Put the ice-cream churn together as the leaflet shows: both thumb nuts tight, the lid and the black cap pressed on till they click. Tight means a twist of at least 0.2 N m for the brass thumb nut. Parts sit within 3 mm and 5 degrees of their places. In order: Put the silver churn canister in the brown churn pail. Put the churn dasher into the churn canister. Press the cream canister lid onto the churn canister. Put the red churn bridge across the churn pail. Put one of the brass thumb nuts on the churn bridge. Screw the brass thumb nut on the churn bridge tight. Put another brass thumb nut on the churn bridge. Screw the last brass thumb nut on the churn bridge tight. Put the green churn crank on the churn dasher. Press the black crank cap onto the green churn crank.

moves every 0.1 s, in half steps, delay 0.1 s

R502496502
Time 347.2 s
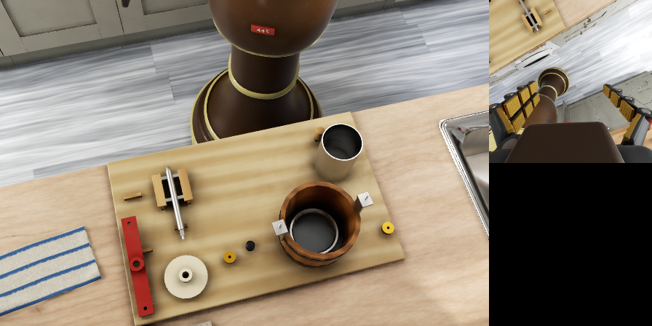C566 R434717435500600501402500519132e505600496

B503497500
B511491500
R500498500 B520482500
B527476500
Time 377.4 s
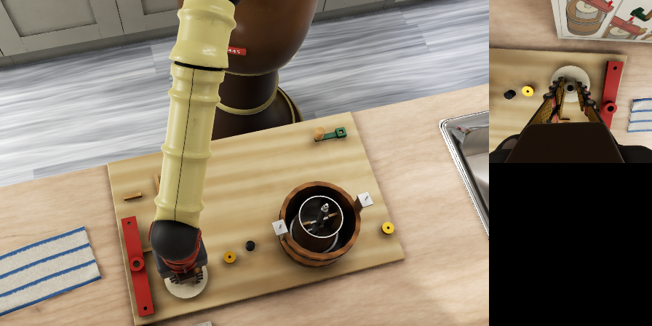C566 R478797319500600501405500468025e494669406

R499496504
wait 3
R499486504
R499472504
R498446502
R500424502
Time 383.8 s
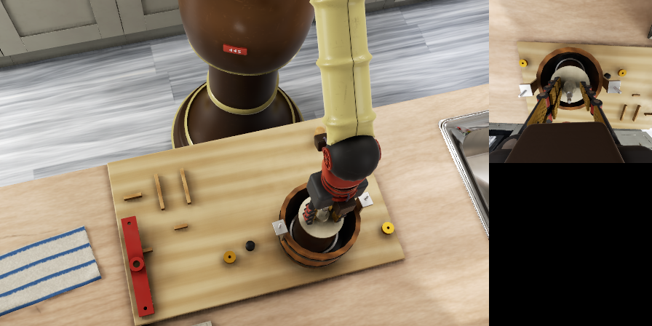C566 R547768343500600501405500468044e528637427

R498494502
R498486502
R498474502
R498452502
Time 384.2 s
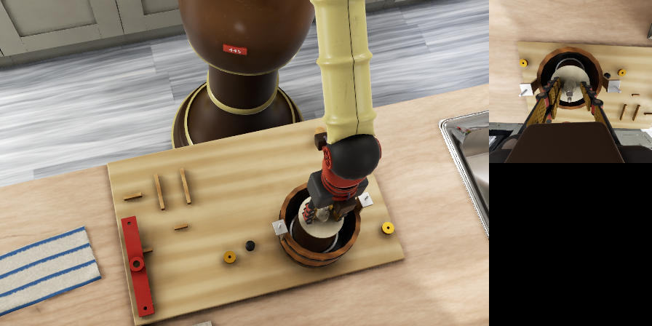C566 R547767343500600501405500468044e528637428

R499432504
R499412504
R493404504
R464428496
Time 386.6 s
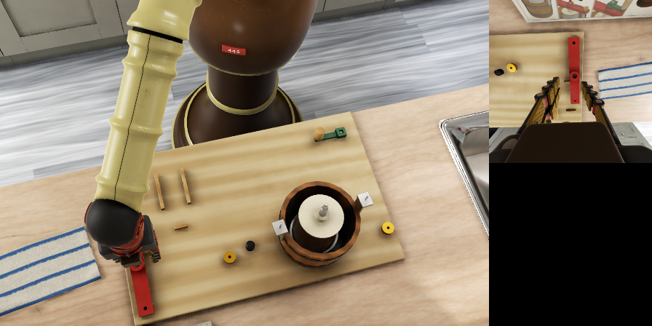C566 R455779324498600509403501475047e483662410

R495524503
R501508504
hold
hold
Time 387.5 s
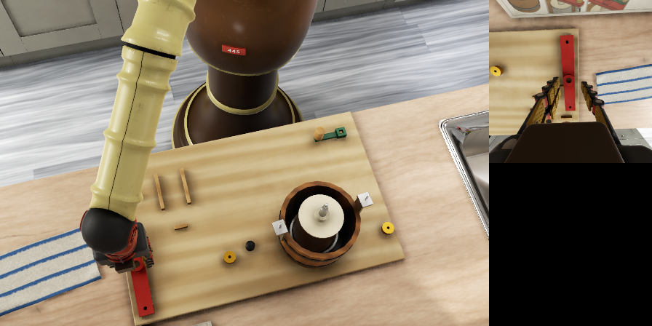C566 R452786324498600509403500476047e481667408

hold
hold
R502506502500502500500
R502516502
R505534503
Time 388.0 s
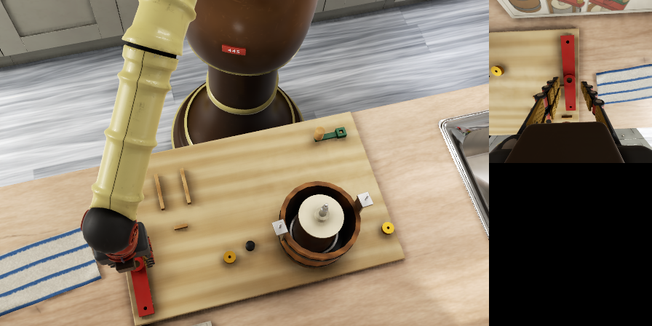C566 R452786324498600509403500476047e482667408

R505544503
R503542505
R501530506500500502460
R499514504500500502460
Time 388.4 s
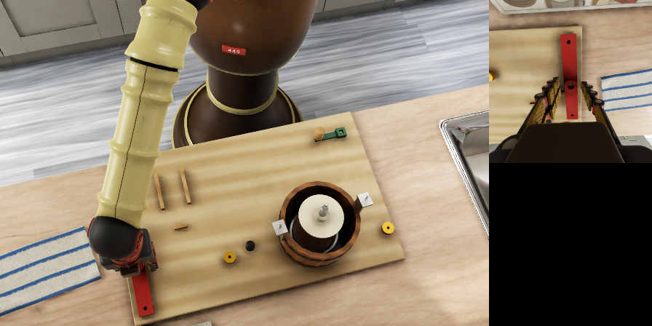C566 R453795324498600509403500476047e482672406

R501504504500500500460
R501498504
hold
R499496504500500500460
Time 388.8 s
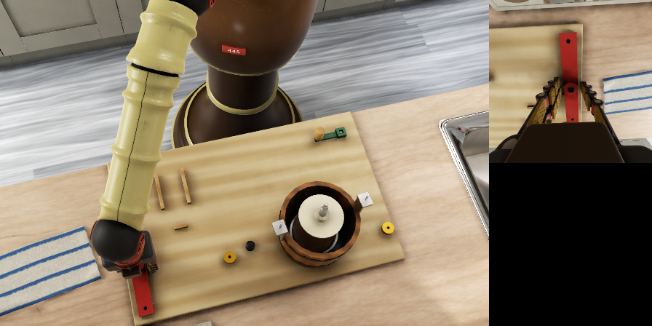C566 R453798325497600509403499476040e482674406

hold
hold
R500496502
hold
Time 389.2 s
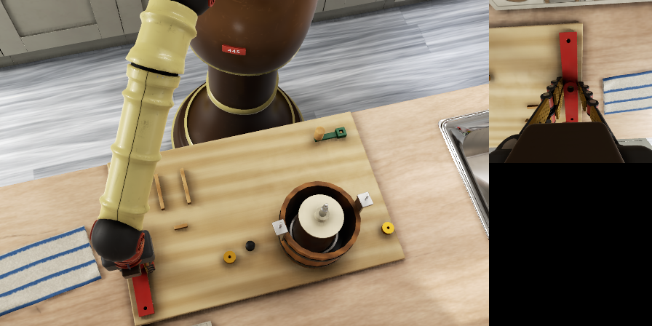C566 R453798325497600509403499476032e482674406

hold
R500488502
R502474502
R511452502500496500500
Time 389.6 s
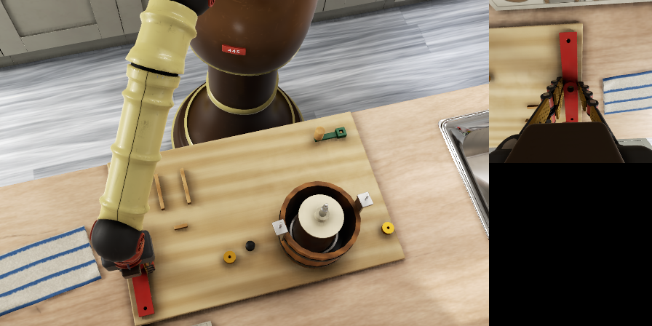C566 R453797325497600509403499476031e482674406

R521434503500488498500
R541418507498476498500
R560412513500464498500
R569410515500458498500
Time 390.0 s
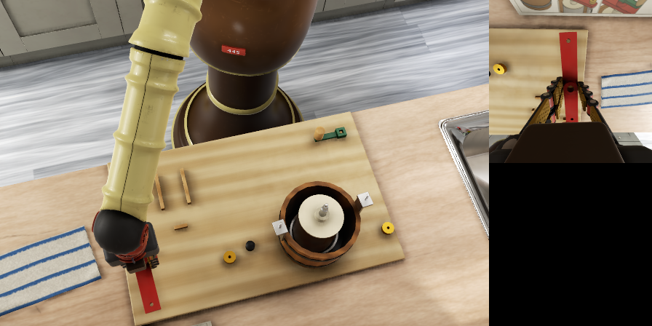C566 R457786325497600508405500468031e485664409

R571412515502456498500
R571414513502456498500
R571416513501454496500
R573418516499454496500
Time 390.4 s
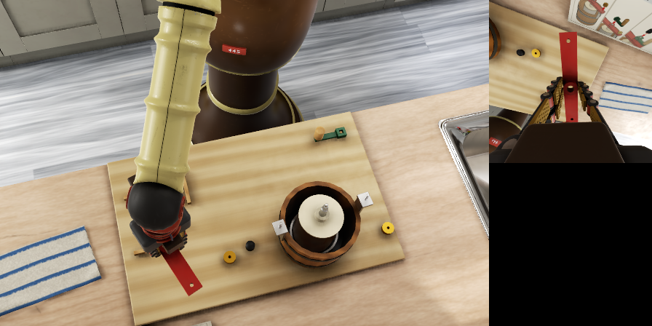C566 R472768328496600506420500440031e494648415

R578422519499454496500
R584430520500452498500
R591442520502452498500
R597456519501452496500
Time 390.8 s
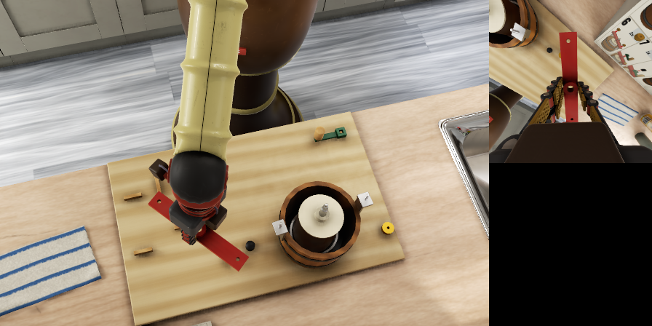C566 R489753331496600504445501416031e502636423

R601466520499452496500
R601478522499454496500
R604486524499454496500
R604492524499454496500
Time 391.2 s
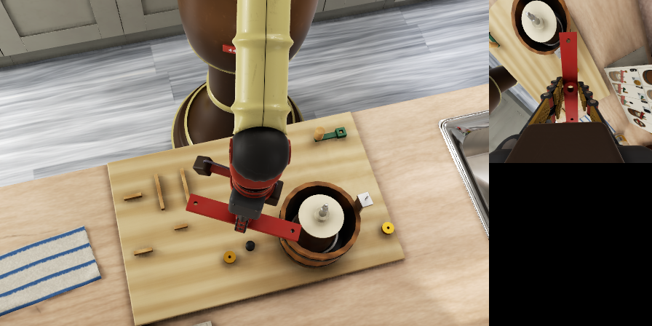C566 R510746335496600502477501403031e512629429

R606494523499456496500
R606496523499458496500
R601498522499458496500
R586502519499462496500
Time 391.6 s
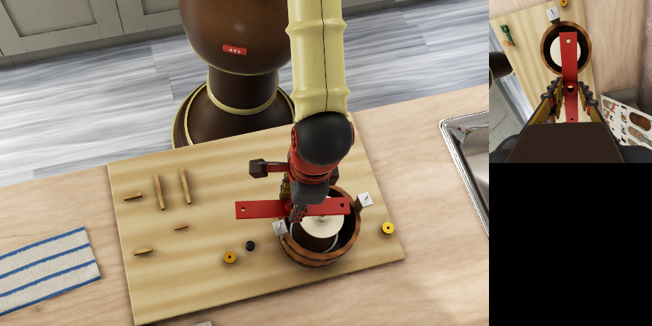C566 R533746339498600501510501400031e521627432

R567506515499470496500
R538512512500482498500
R512514508
R499510504
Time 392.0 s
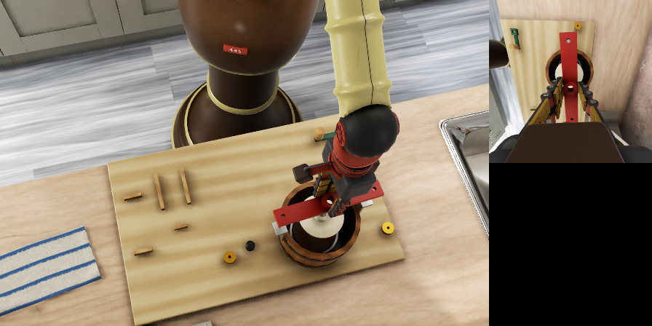C566 R548748342499600500531500405031e528627434

hold
Re502522491
hold
hold
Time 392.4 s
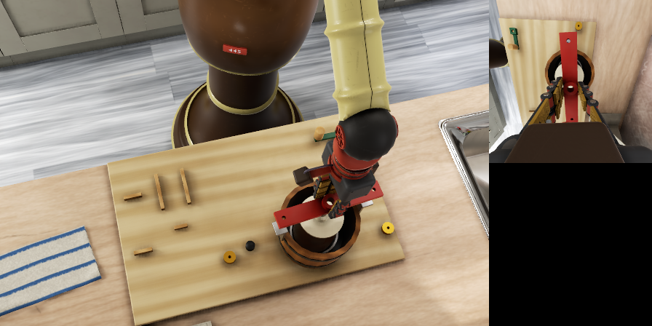C566 R548750342499600500532501405031e528628433

R499500504
R497510505
R495518505
R497522503
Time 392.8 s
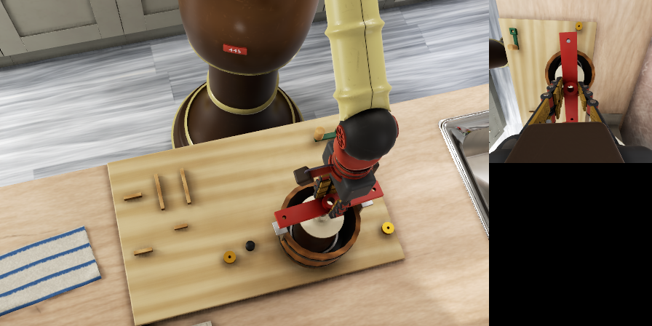C566 R548751343499600500532501405031e528629433

R499520504
R499518504500498500500
R499514504
R497512503
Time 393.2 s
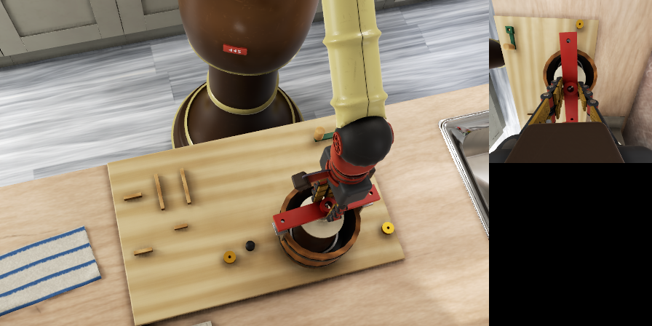C566 R548756343499600500532501405031e528631431

R499516504
R499524504
R499532504
R499538504
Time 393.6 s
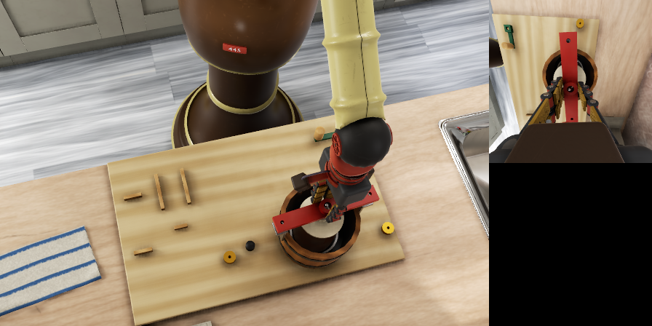C566 R547757343499600500532500405031e528632430

hold
hold
hold
R497528505
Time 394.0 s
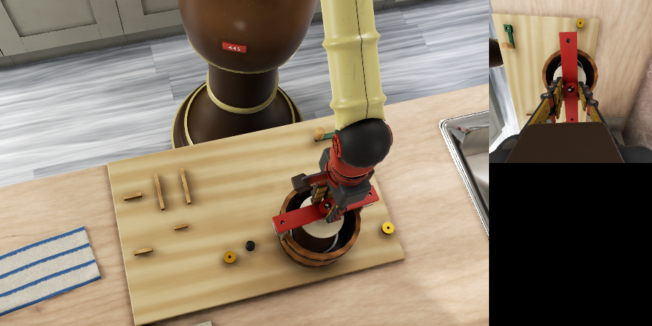C566 R548757343499600500532501405031e529634429

R497516505
R497498507
R497480507
R497464507
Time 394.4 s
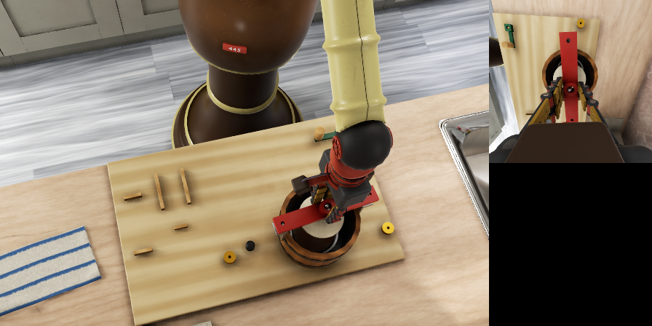C566 R548758343499600501533501406031e529633430

R497448507
R498454509
R497466507
R498482502
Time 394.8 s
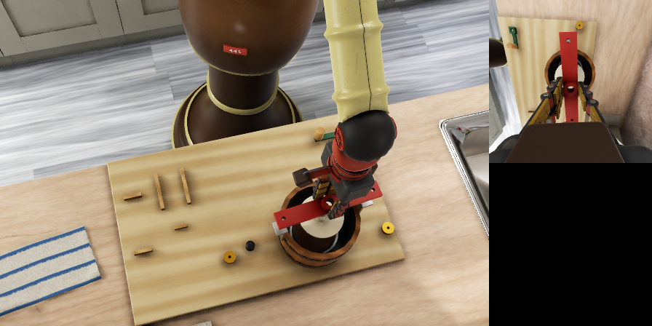C566 R547751343499600500532500405031e528629433

hold
hold
hold
hold
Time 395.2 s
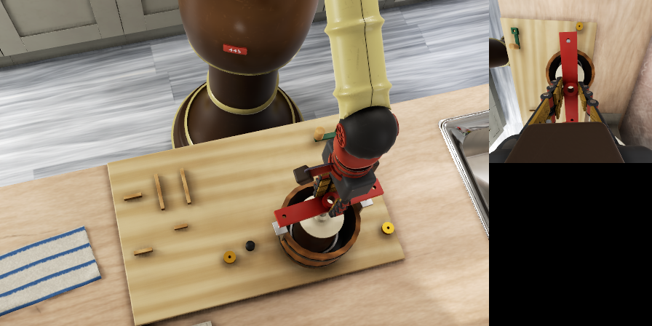C566 R548749343499600500532501405031e528628434

hold
R497494507
R495494505
hold
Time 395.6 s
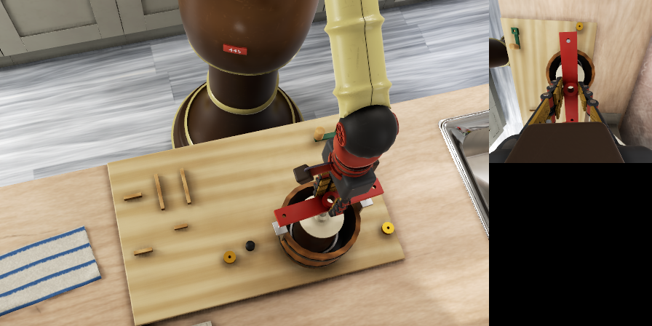C566 R547749343499600500532501405031e528628434

hold
hold
R499502504500500498500
R499512504
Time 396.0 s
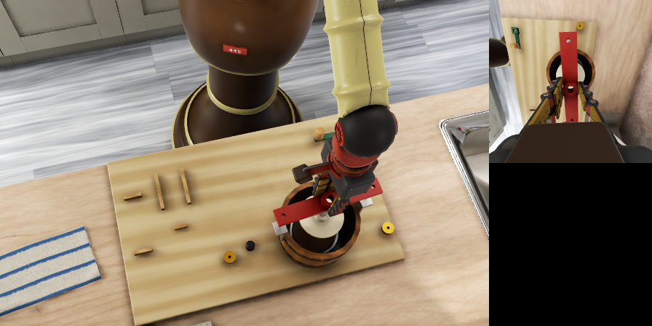C566 R547749343499600500532500405031e527628434

R497520503
R497524503
R498522502
R499520504
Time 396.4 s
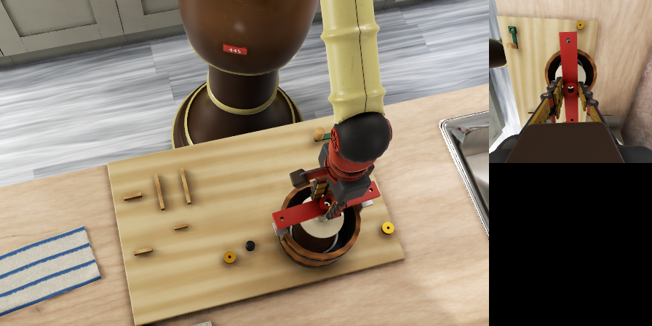C566 R547754343500600500532500405031e527630432

R498516502
R497516505
R497516503
R497516503
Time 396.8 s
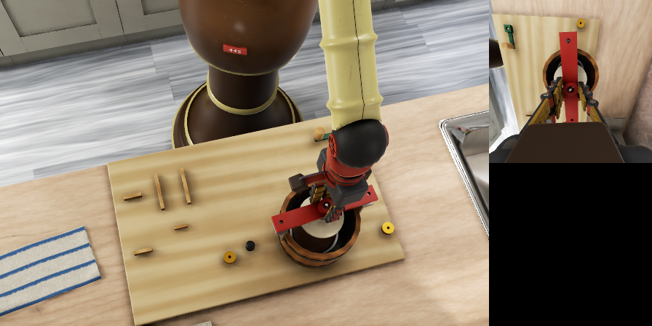C566 R547759343500600500532500405031e528632431

R499514504
R499512504
R499506504
hold
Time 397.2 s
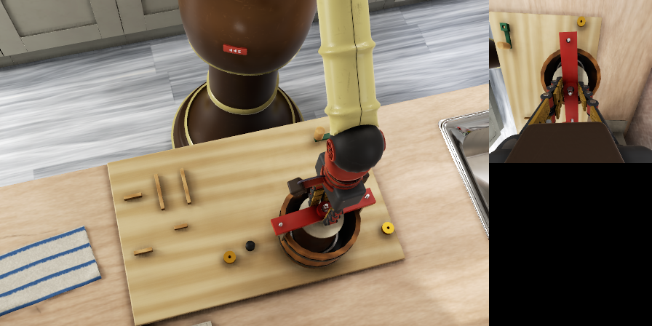C566 R547763343500600500532500405031e528633430

hold
R497496503500500498516
hold
hold
hold
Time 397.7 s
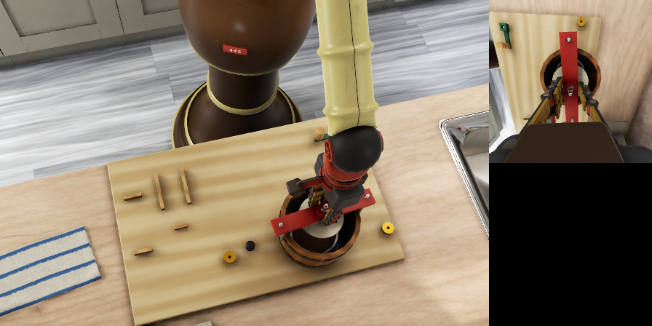C566 R547763343501600500532500405031e528634429

hold
hold
R498494502
R499488504
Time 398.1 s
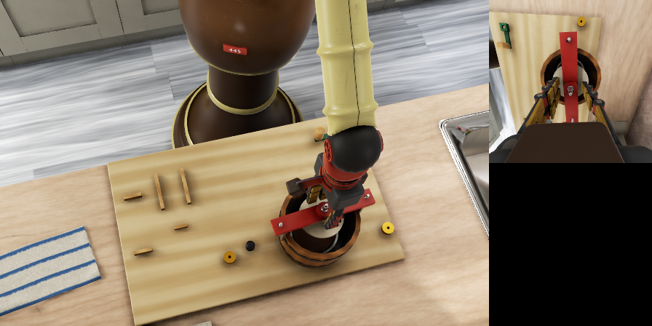C566 R547763343501600500532500405048e528634429

R499476504
R494458501
R484444500
R455450492500494500500
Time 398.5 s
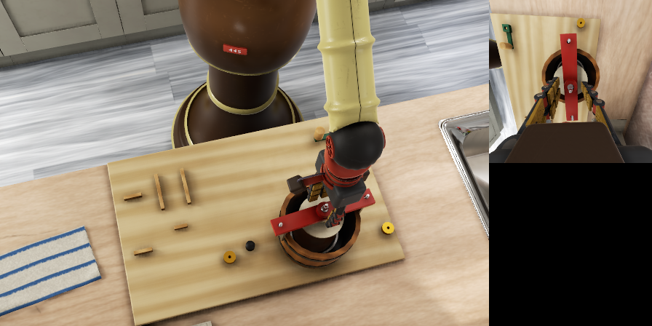C566 R547759343501600500532500405048e527632431

R425468484500488502497
R404484477500486500500
R400494474500484500500
R400504476500484500500
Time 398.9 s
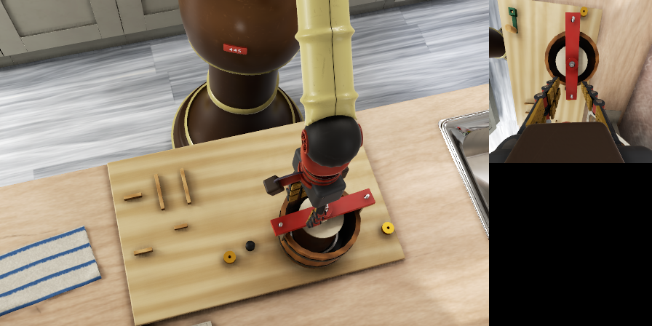C566 R533751340500600500539500408048e521629431

R405516479500484502500
R416536480498484502500
R427558484498484502500
R438576488498484502500
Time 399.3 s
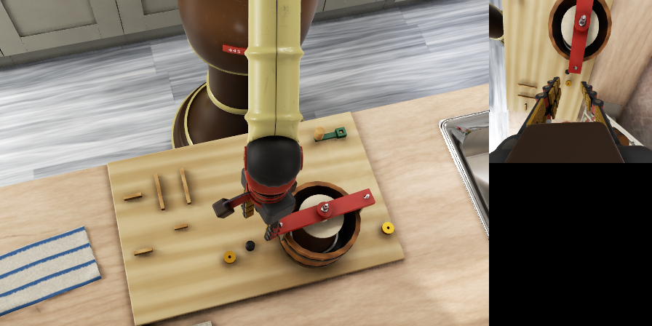C566 R514756334501600501550500413045e512634426

R448584489498484502497
R459590493498490500500
R472590496498494500500
R486580501
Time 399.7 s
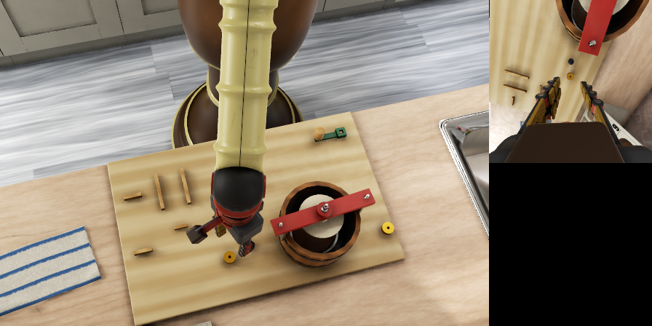C566 R502776330500600501559500419044e506647416

R497564503
R501542504
R501526504
R499510504
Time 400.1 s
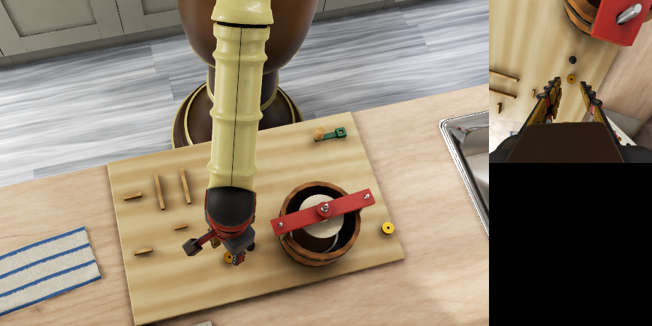C566 R501788330500600501559501420042e506653414

Re501524494
R498496502
hold
R500498502
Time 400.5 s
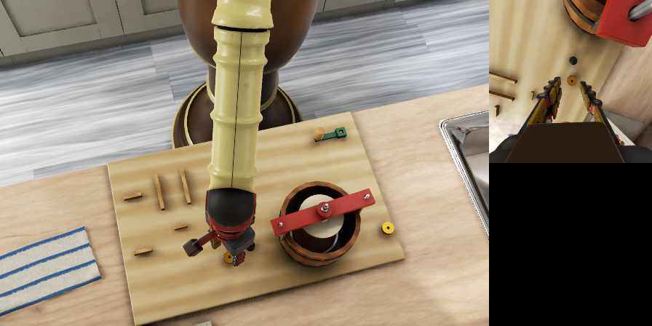C566 R501789330500600500559500419042e506654414

R500504502
R500512502
R500526502
R500538502
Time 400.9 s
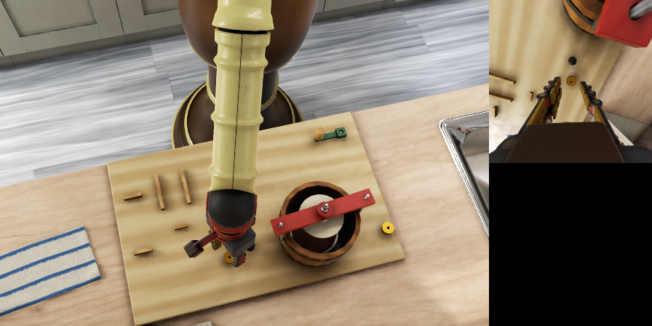C566 R501791330500600500559500419042e506655413

R498536502
R498526502500500500460
R498512502500500500460
R499504504500500500460
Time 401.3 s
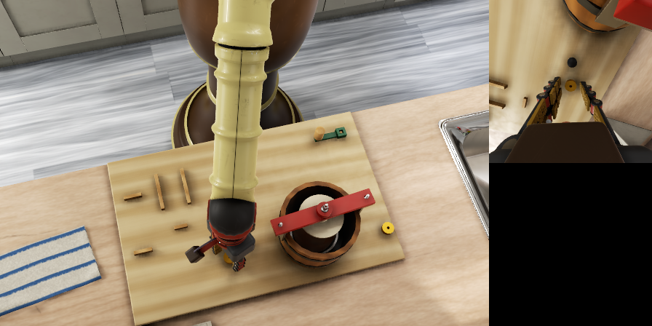C566 R501799330500600501559501419042e506660410

hold
hold
R498496502500500500460
hold
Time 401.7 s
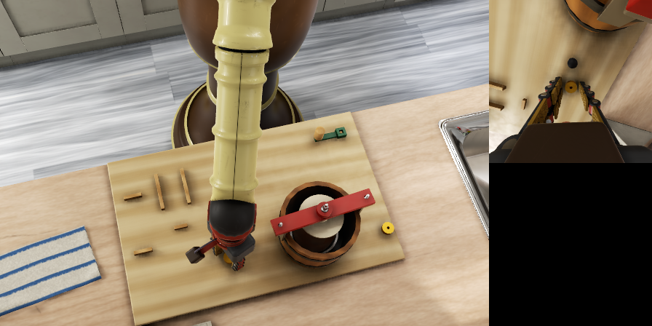C566 R501800330500600501559501419034e506661410

hold
hold
hold
hold
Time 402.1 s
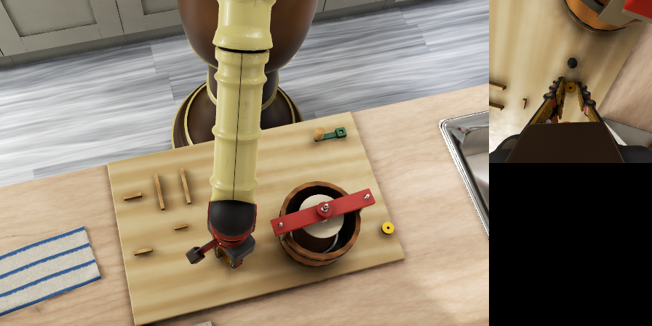C566 R501800330500600501559501419024e506661410

R498498500
hold
hold
hold
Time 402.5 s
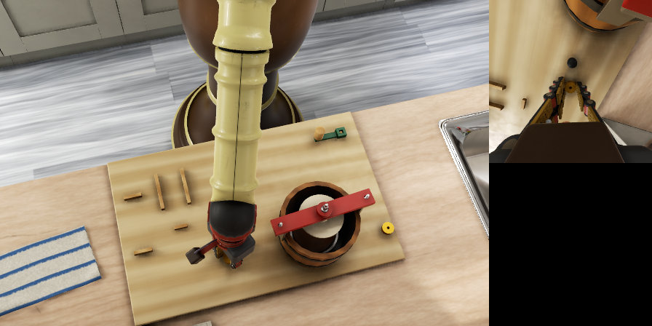C566 R501800330500600501559501419024e506661410

R498488502
R498476502
R498454502
R499434504
R499412504
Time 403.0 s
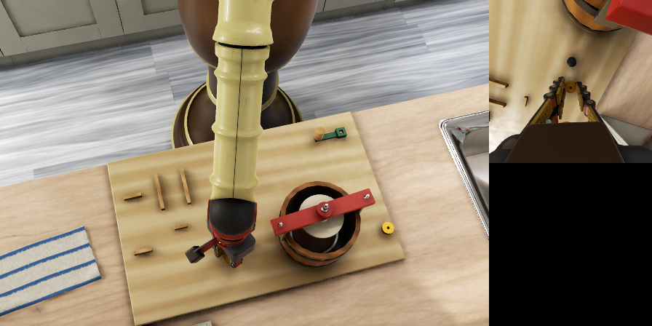C566 R501796330500600501559501419024e506658411

R501398504500498500500
R509392504500488500500
R520394506500476500500
R535400510502460500500
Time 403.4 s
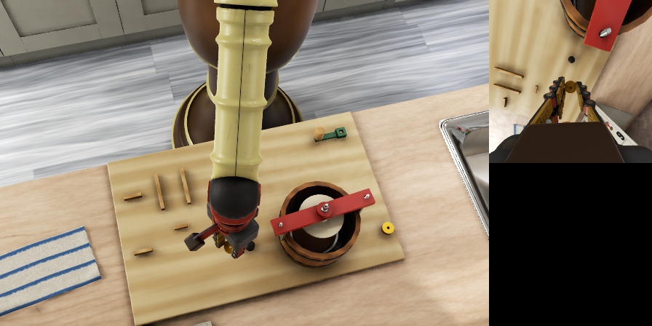C566 R502776330500600500562500422024e507646418

R550408513502446500500
R568420517502438500500
R576434520502438500500
R572456520502444500500
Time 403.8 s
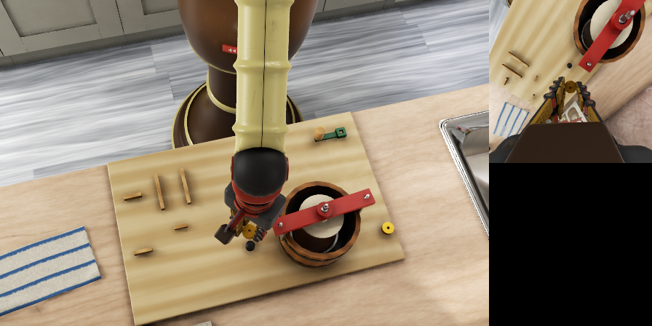C566 R512757332499600500585500448024e512635425

R559474517500454498500
R535496510500474498500
R513508505
R501512504
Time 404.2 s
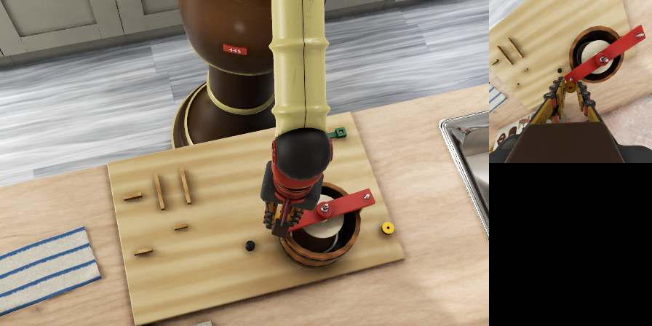C566 R525752335499600500598500478024e518631429

hold
hold
hold
hold
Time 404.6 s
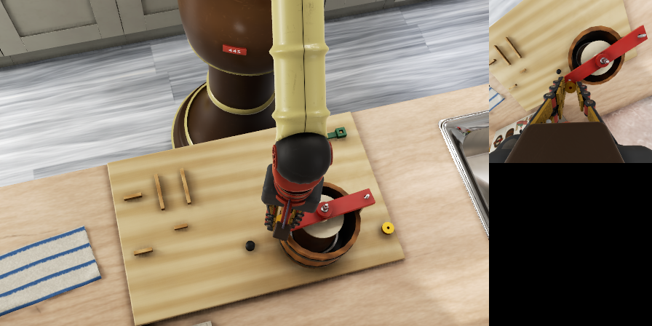C566 R525754335500600500598500478024e518632428

hold
R497502505
R497508507
R497514507
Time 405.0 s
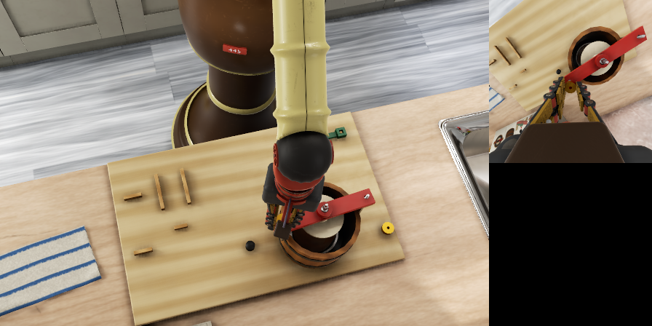C566 R526754335500600500598500478024e518632428

R499514504
R499512504
R498510502
hold
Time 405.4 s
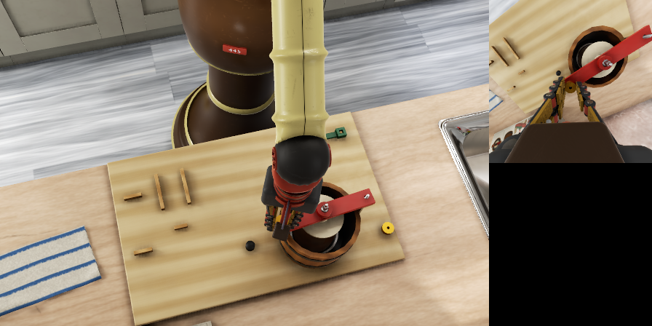C566 R526758336500600500598500478024e518634427

hold
hold
R498498502500528500507
R498498502500560498500
